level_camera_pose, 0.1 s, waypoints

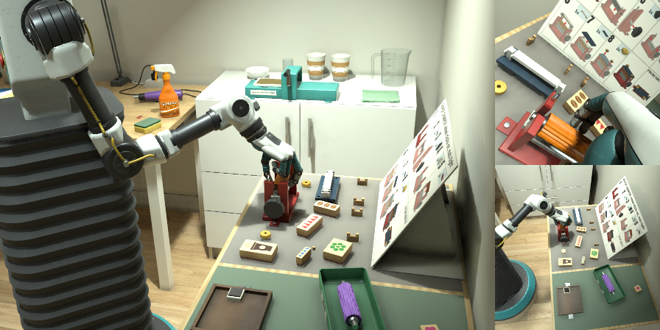R 61 642 1297, 0 100 0, 97 0 -25, 42, tips 16 18 125, 24 75 125, 6 76 125, -10 41 62, -22 40 56. Base. Camera 728, -2 42 91, 100 4 0
R515661574500600500597500475042t500500500i500500500m500500500r500500500l500500500 B500500500

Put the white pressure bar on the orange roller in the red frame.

R515651574500600500597500475043t499500500i500501500r500500503l500500502
